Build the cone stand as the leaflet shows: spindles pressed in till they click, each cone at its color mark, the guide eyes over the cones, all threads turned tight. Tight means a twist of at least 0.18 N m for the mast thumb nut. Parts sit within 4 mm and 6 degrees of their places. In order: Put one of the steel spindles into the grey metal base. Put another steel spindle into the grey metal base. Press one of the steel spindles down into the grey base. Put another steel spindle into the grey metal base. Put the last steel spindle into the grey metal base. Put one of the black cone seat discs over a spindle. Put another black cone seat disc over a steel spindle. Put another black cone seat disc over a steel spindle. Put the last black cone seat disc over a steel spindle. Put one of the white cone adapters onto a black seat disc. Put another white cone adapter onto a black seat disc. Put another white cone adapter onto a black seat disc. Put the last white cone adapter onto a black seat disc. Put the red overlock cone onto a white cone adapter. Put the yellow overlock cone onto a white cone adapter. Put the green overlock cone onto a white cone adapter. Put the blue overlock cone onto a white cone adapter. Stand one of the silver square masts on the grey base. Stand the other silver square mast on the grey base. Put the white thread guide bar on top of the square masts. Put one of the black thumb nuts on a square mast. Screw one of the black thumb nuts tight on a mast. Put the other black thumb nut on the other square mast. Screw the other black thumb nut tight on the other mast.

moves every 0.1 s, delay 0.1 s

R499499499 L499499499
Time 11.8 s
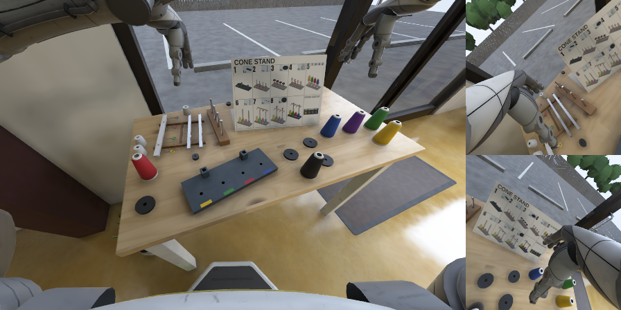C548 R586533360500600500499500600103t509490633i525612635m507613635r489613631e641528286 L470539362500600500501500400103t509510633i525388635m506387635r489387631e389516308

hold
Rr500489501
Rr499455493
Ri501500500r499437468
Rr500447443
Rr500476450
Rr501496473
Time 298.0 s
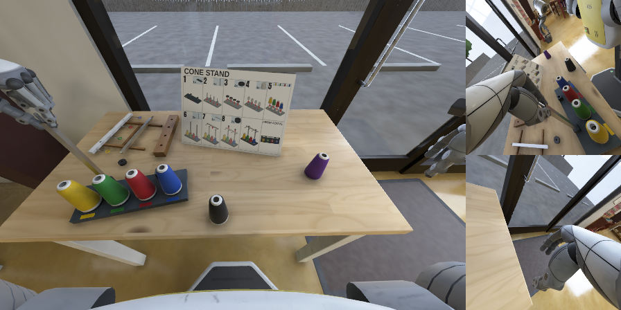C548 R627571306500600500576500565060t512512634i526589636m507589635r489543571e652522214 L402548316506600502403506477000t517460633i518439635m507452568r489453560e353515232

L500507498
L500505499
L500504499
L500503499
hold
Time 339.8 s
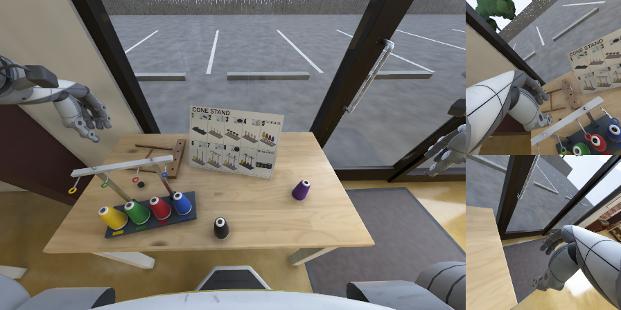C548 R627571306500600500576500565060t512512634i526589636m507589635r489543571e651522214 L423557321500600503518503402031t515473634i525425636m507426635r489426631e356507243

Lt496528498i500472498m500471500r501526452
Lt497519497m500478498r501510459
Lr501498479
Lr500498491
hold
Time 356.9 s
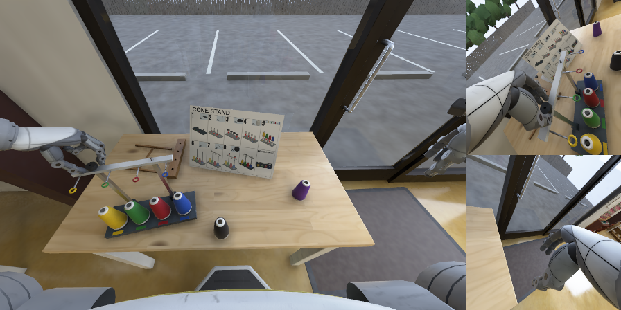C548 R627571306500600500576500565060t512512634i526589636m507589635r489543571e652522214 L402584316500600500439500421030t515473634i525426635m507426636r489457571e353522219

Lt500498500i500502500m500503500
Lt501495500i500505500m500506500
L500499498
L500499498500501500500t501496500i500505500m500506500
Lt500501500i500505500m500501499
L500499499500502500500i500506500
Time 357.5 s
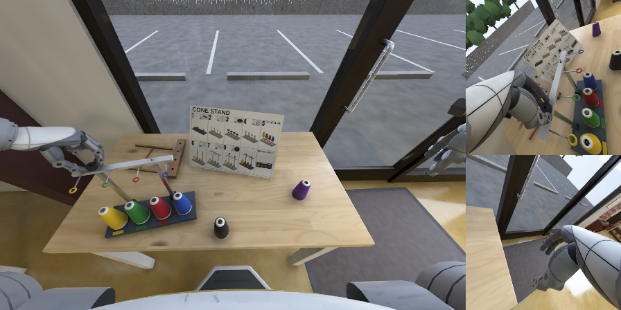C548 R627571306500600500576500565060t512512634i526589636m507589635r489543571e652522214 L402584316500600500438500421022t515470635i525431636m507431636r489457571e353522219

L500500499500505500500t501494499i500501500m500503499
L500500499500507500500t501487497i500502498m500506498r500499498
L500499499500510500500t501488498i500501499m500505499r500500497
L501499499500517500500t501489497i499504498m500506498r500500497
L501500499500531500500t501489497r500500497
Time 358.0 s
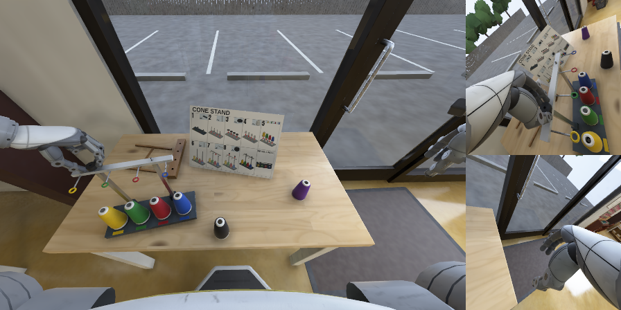C548 R627571306500600500576500565060t512512634i526589636m507589635r489543571e652522214 L402584316500600500428500431020t515468634i526432635m507432636r489457569e353522221

L500500499500544500500t501489497i499505498m500507497r500500497
L500499499500550500500t501487497i499505499m499508497r500500497
L500500500500551500500t501486496i499506499m499509497r500499497
L501499500500551501500t501486496r500499497
L501499499499551501500t501486496i499506498r500499497e509487553
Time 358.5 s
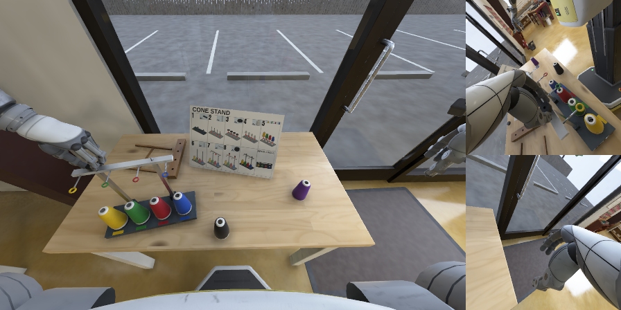C548 R627571306500600500576500565060t512512634i526589636m507589635r489543571e652522214 L402584315501600501400500508019t515468634i525433635m506432635r489456564e353518239

L501500499499551501500t501486496
L500499499499551501500t501485496r500499498
L500499498499551502500t501485496e516490544
L500499499500552502500t501485496r500498499
L501499499500552502500t501486496
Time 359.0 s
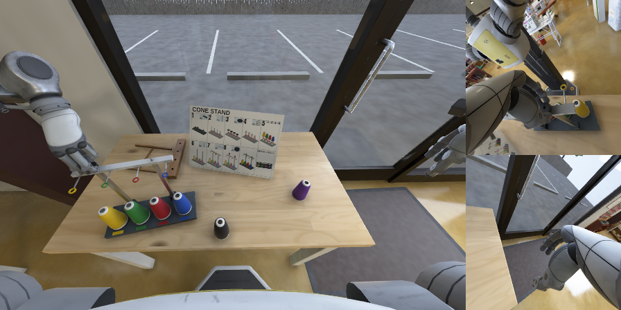C548 R627571306500600500576500565060t512512634i526589636m507589635r489543571e652522214 L402584315501600501450500586019t515468634i525433635m506432636r489454561e359512263

L501499499500551502500t501485496
L500499499500551502500t501485496e514490523
L500499499500552502500t501485496
L500499499500552502500t501485496
L500499499500551501500t501485496e506492505
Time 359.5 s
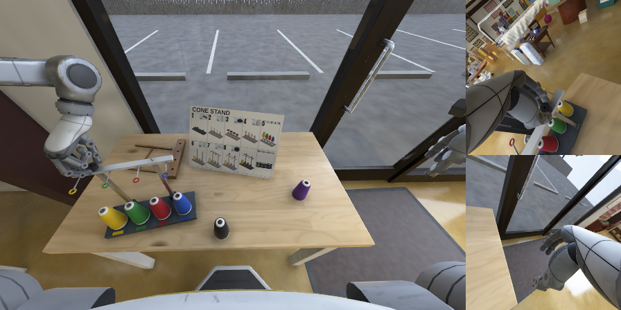C548 R627571306500600500576500565060t512512634i526589636m507589635r489543571e651522214 L402584315501600500543499590019t515468634i525433635m506432636r489453560e365508276

L500499499500551501500t501486496m500509496
L499499499501551501500t501486496
L499499499501551501500t501485496e494495483
L499499499501551501500t501485496i499505499
L500499499501552500500t501486496
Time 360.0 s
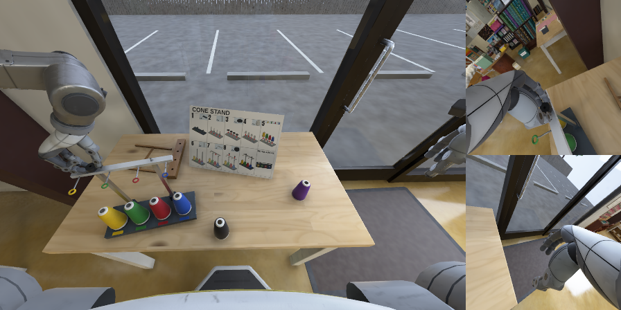C548 R627571306500600499576500565060t512512634i526589636m507589635r489543571e651522214 L402584315500600499599500516019t515469634i525433635m506433635r489453560e365505273

L500499499501552500500t500486496
L499499499502551500500t500485496
L499499499502551500500t500485496
L499499499501551499500t500485496
L499499499501552499500t500485496
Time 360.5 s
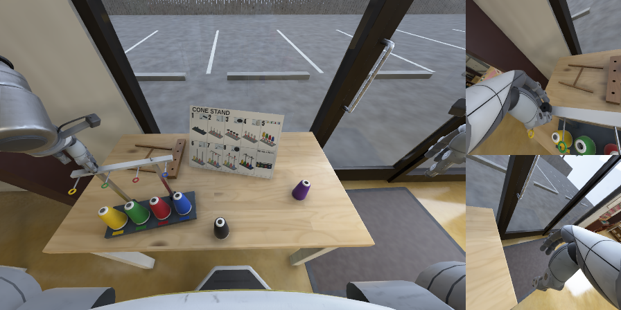C548 R627571306500600500576500565060t512512634i526589636m507589635r489543571e651522214 L402584315499600498569499428019t515469634i525433635m506433635r489453560e355511248

L499499499502551499500t500485496e494532434
L499499499502548498500t500485496
L499499500502539498500t500485496
L498498500502528499500t500485496
L499498500502515499500t500485496
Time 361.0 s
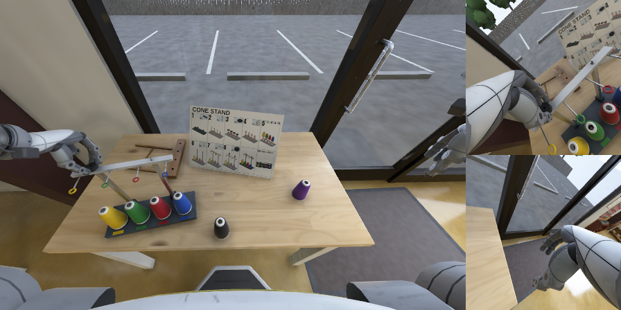C548 R627571306500600500576500565060t512512634i526589636m507589635r489543571e652522215 L402584316499600499492499400019t515469634i525433635m506433635r489453560e353524220

Lt500485496
Lt500485496
Lt500485496
Lt500485496
Lt500485496
Lt500485496
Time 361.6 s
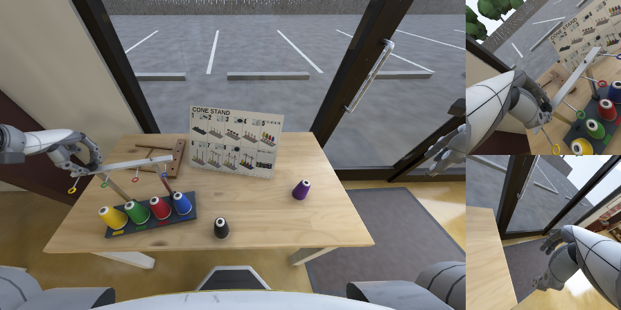C548 R627571306500600500576500565060t512512634i526589636m507589635r489543571e652522214 L402584316500600500484500401019t515469634i525433635m506433635r489453560e353525217

L501498498t500485496
L501498498500501500500t500485496
Lt500485496
Lt500485496
Lt500486496
L501499499500498500500t500492498i500503499m500505498
L501499499500496500500t500499500i500501500m500501500
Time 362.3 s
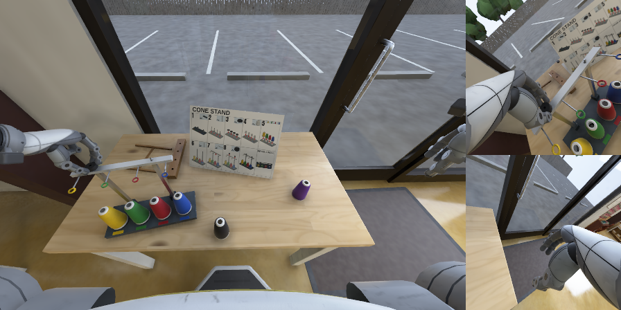C548 R627571306500600500576500565060t512512634i526589636m507589635r489543571e652522214 L402584315500600500483500401019t515469634i525433635m506433635r489453560e353525217

L500499499500492500500t500501500i500499500m500499500
L500500499500488500500
L500500498500479500500t500500499i500498500m500499500e499497512
L501499498499465500500t500501500m500499500
L500499499500454500500t499504500i500495500m500496500
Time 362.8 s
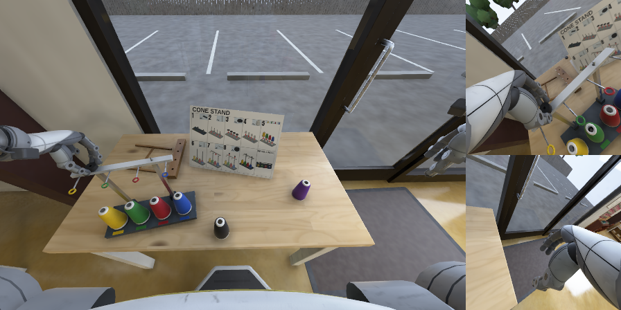C548 R627571306500600500576500565060t512512634i526589636m507589635r489543571e652522214 L402584315500600500499500400023t515471635i525432636m506431636r489453560e352524220

L500499500500450501500
L501499501500449501500t500502500i500496500m500497500r500501503
L501499500499448501500t500499500r500501505e517468575
L500499499499448502500r500501506
L500498499499448502500r500501506
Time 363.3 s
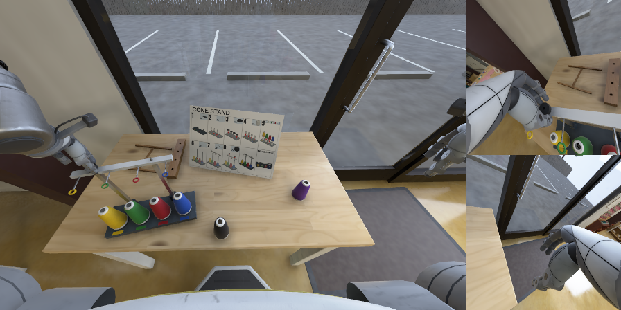C548 R627571306500600499576500565060t512512634i526589636m507589635r489543571e651522214 L402584315502600501576499435031t514474634i525427636m506427636r489454562e356510250

L500500498498449501500r500501505
L500500499498449501500r500502504e519493542
L500500499499448500500
L499499499499448500500
L499500498499448500500
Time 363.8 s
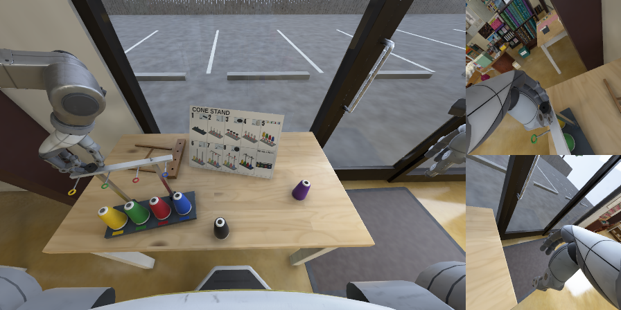C548 R627571306500600500576500565060t512512634i526589636m507589635r489543571e651522214 L402584315500600501593499536030t515473634i525426636m506426636r489456571e365505274

L499500498499449500500e501506508
L499500499499449499500
L500500499500448499500
L499500499500448499500e491508488
L499500499500449499500
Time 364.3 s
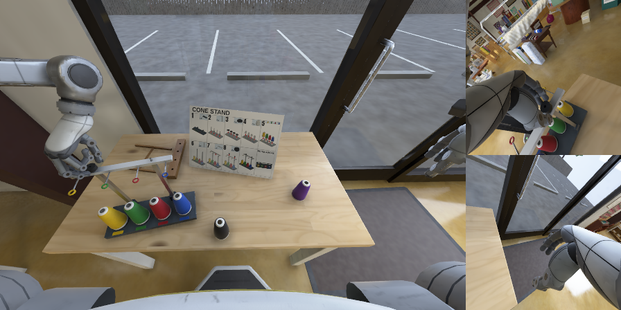C548 R627571306500600500576500565060t512512634i526589636m507589635r489543571e651522214 L402584315499600500523500597030t515473634i525426636m506426636r489457571e365509276

L499500499501449499500
L499500499501448499500
L499500498501448498500
L500499498501448498500
L500499499501448499500
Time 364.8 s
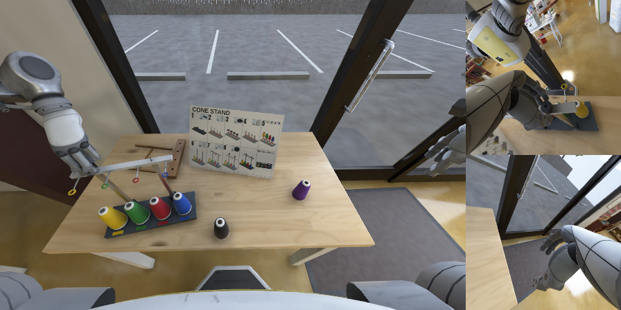C548 R627571306500600500576500565060t512512634i526589636m507589635r489543571e651522214 L402584315499600500433499574030t515473634i525426636m506426636r489457571e357513262

L499499499501448499500
L500499499501448499500
L500499499502449499500
L500499499502448499500e497512449
L500499498502448499500
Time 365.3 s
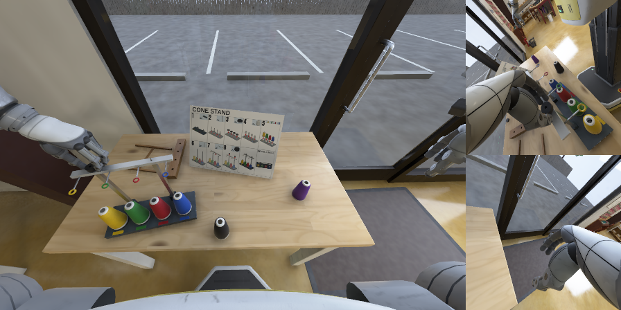C548 R627571306500600500576500565060t512512634i526589636m507589635r489543571e652522214 L403584315498600499400498495030t515473634i525426636m506426636r489457571e352518237

L500498499502453499500
L500498499502464499500
L501498500502477499500
L500499500501489499500
hold
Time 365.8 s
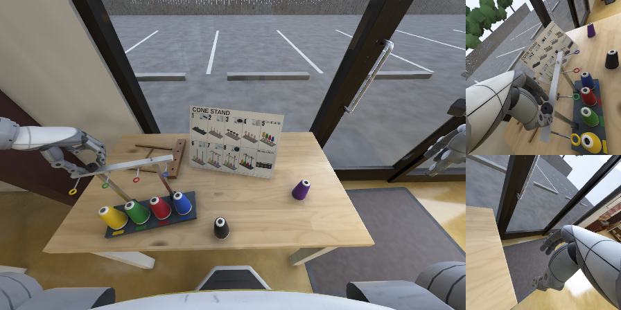C548 R627571306500600500576500565060t512512634i526589636m507589635r489543571e652522215 L402584316500600500435500424030t515473634i525426636m506426636r489457571e353522220

hold
hold
hold
Lt500498500i500502500m500502500
Lt501495500i500505500m500505500
L500500499500501500500t501494500i500506500m500506500
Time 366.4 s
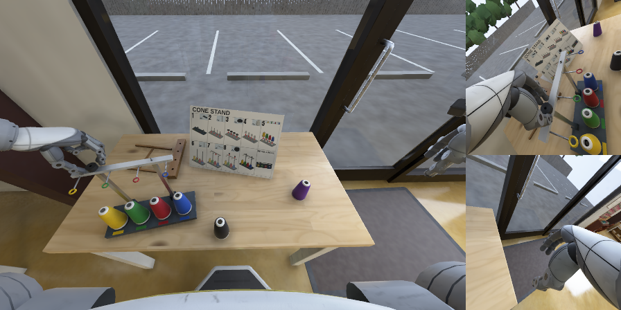C548 R627571306500600500576500565060t512512634i526589636m507589635r489543571e652522214 L402584316500600500439500421028t515472634i525427636m506428636r489457571e353522219

Lt501495500i500506500m500506500
L500499499500501500500t500500499m500501500
L500499499500502501500t501494498i500503499m500503498
L500500499500505501500t501487496i499504498m500505497r500500497
L500500499500507500500t502483496i499506498m500507497
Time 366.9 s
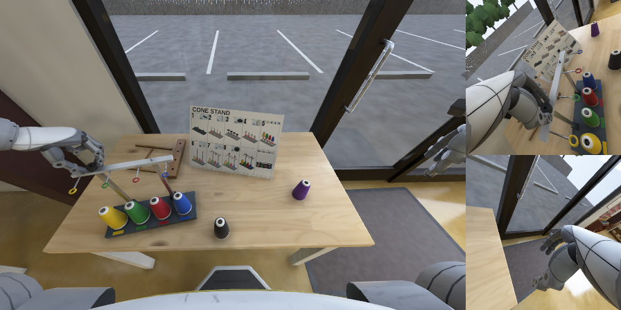C548 R627571306500600500576500565060t512512634i526589636m507589635r489543571e652522214 L402584316500600500437500423021t515469634i526432636m506432635r489457571e353521219

L500499499500510500500t501484496i499506498r500500497
L500499499500516500500t501486496i499507498r500500497
L500500499500531500500t501486496r500500497
L500499499499544500500t501486496r500500497
L500499500499550500500t501486496r500499497
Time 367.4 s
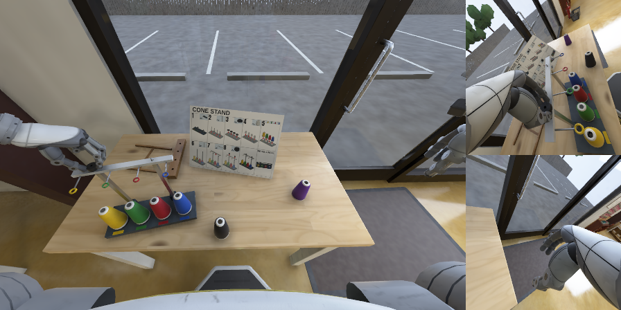C548 R627571306500600500576500565060t512512634i526589636m507589635r489543571e652522215 L402584315499600500412500452019t516467634i526432636m506432635r489457565e352521225

L501500500500551500500t501486496r500499497
L501499499500551500500t501487496r500499497
L501499498499552501500t501486496r500499498e509488553
L501499499499552501500t501486496
L500499499499551501500t501486496r500498499
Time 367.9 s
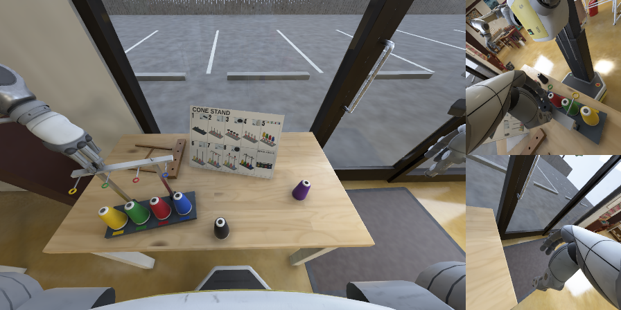C548 R627571306500600500576500565060t512512634i526589636m507589635r489543571e652522214 L402584315500600501411500545019t516467634i526432635m506432635r489455561e354515250

L500499499499551501500t501487496e516490544
L500499499499552502500t501487496
L501499499499551502500t501487496
L501499499500551502500t501486496
L500499498500552501500t501486496e514491523
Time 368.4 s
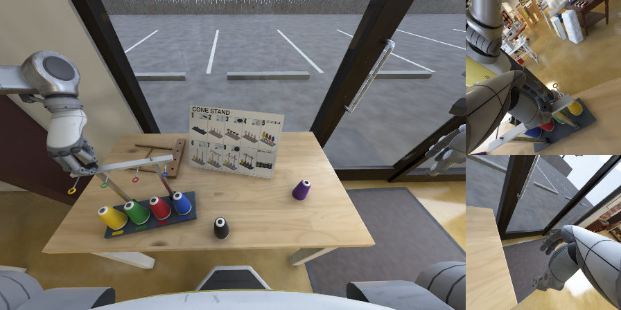C548 R627571306500600500576500565060t512512634i526589636m507589635r489543571e651522214 L402584315501600500486500599019t516467634i526432635m507432635r489453560e362511270

L500499498500552501500t501486496
L500499499500551502500t501486496
L500499499500551502500t501487496e507491506
L500499499500552501500t501487496
L499499499501551501500t501487496
